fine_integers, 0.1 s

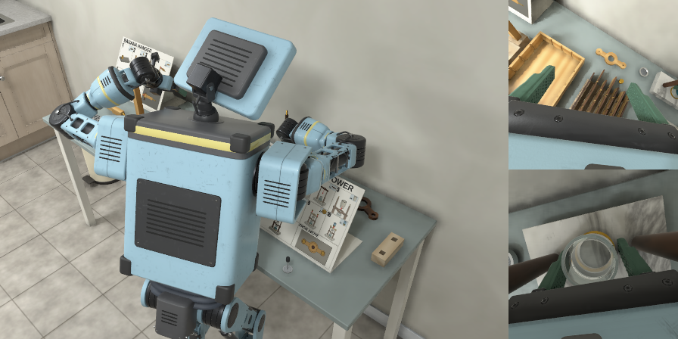R 594 -146 72, 37 -16 -91, -37 -93 1, 70. L 485 349 368, 69 -2 -72, -3 -100 0, 110. Base. Camera -884 -517 1207, 74 29 -61, 34 -94 -3
59354,-14607,7223,29384,-5694,6203,7036,48537,34863,36783,29008,-408,11654,11000,0,0,0

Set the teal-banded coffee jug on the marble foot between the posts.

59341,-14613,7217,29382,-5692,6181,7426,48536,34863,36780,29008,-409,11653,11000,-5,16,-1
